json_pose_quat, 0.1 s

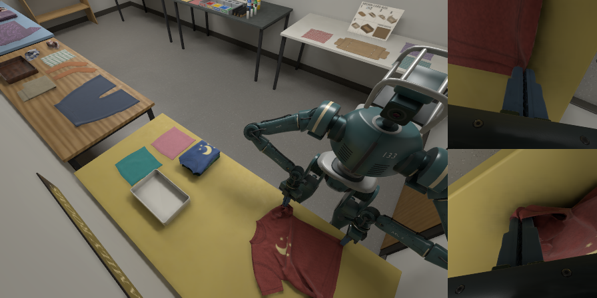R 286 -166 24, 36 12 -92, 23 95 21, 3. L 281 151 27, 38 -1 -92, -92 -1 -38, 2. Base. Camera 861 -92 1125, -46 -41 -78, -65 76 -2
{"right": {"position": [0.286, -0.166, 0.024], "rotation": [0.174, 0.136, 0.972, 0.085], "gripper": 0.003}, "left": {"position": [0.281, 0.151, 0.027], "rotation": [0.135, -0.696, 0.691, -0.141], "gripper": 0.002}, "base": [0.000, 0.000, 0.000]}

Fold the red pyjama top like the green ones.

{"right": {"rotation": [0.174, 0.136, 0.972, 0.084], "gripper": 0.024}, "left": {"position": [0.282, 0.151, 0.027], "gripper": 0.024}}
